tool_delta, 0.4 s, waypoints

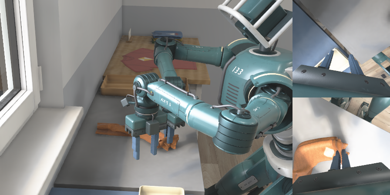R 97 661 1276, -1 100 8, 56 7 -83, 6. L 12 577 1026, 0 100 0, 86 0 51, 48. Base. Camera 1461, 1 37 93, 100 -3 0

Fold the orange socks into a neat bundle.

R482435454483505464499 L500500500 B500500500
